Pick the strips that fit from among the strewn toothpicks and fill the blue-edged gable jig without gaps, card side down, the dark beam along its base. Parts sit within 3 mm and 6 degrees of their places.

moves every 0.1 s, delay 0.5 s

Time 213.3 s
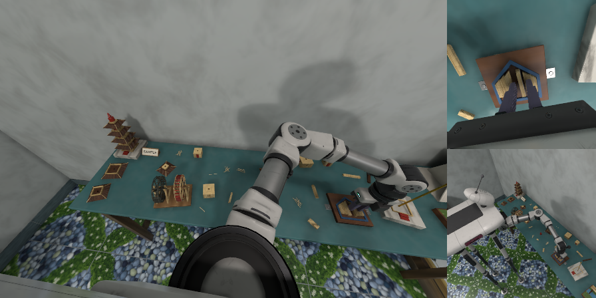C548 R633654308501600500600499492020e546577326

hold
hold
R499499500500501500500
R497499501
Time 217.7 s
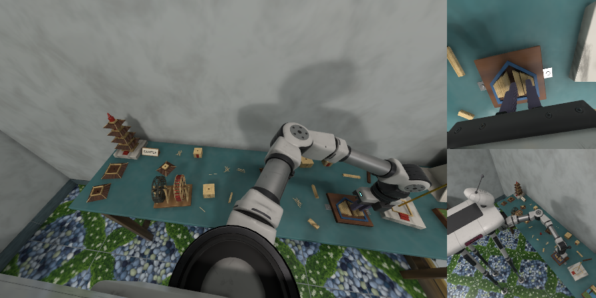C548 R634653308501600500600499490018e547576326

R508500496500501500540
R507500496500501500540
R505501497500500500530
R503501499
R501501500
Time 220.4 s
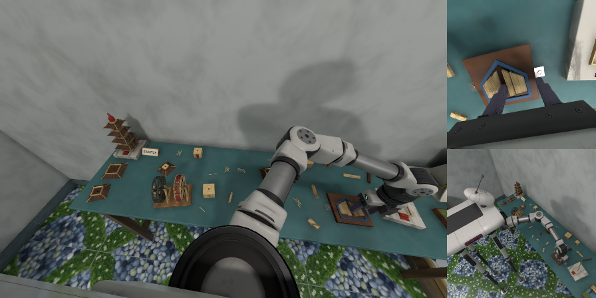C548 R639654306501600500599499489060e551578323

hold
hold
hold
R500501500500501500500
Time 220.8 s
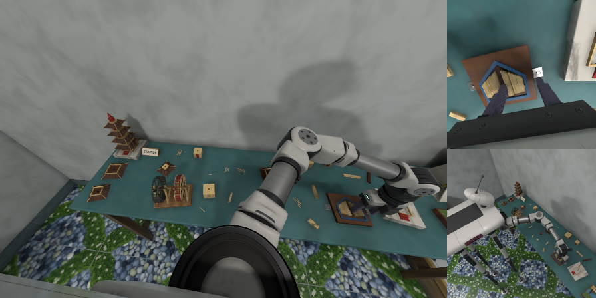C548 R639654306501600500599499489060e552578322

hold
R500502500
hold
R501502500
hold
R502501500
hold
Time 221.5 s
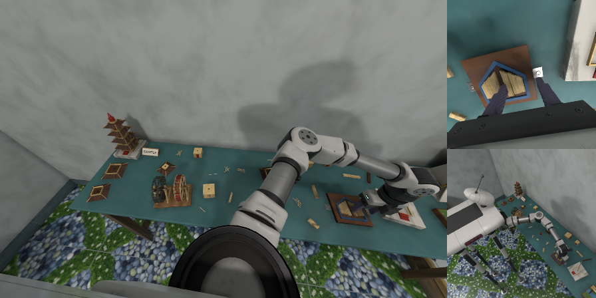C548 R639654306501600500599499489060e552578322

R502501500
hold
hold
hold
hold
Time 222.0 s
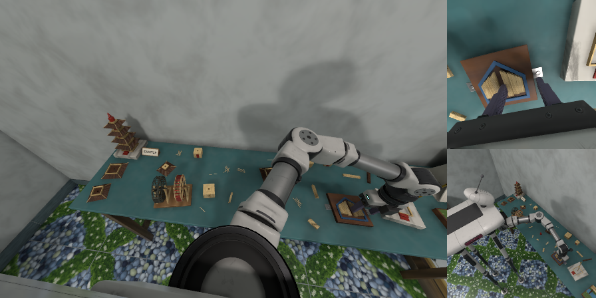C548 R640654306500600500599500489060e553578322

hold
R500500500
R499500500
R498500500
R497500500500499500500
R497500500
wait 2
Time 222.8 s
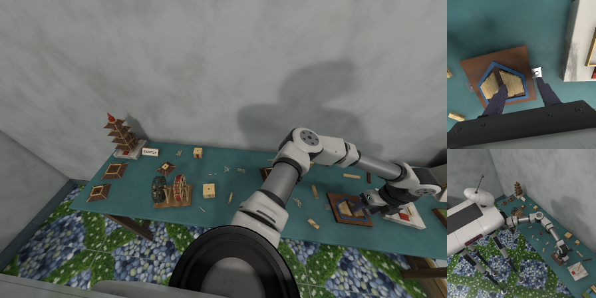C548 R640654306501600500599499489060e552578322

hold
R500500500
R500500500500501500500
R499500500
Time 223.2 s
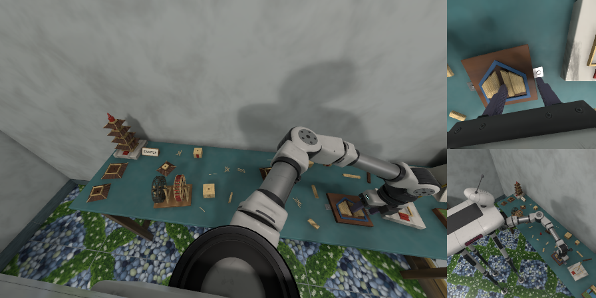C548 R639654306501600500599499489060e552578323

hold
hold
hold
hold
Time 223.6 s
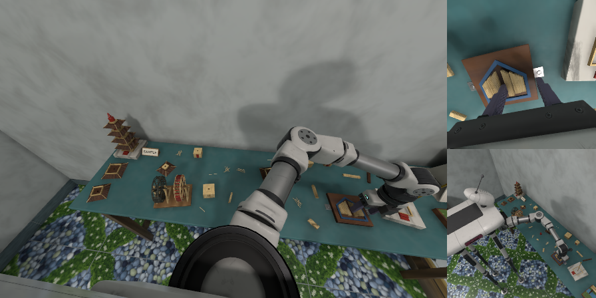C548 R639654306501600500599499489060e552578323

hold
R500499500
R499499500
hold
R499500501
R500501501
hold
